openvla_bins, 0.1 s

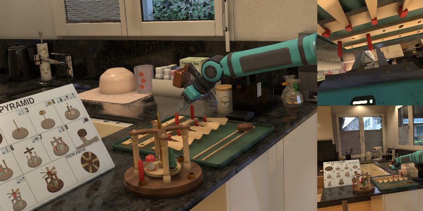R 87 11 1798, -51 62 59, -59 24 -77, 34. Camera 1469, -8 -97 -25

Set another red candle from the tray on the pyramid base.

128 128 127 128 128 128 78
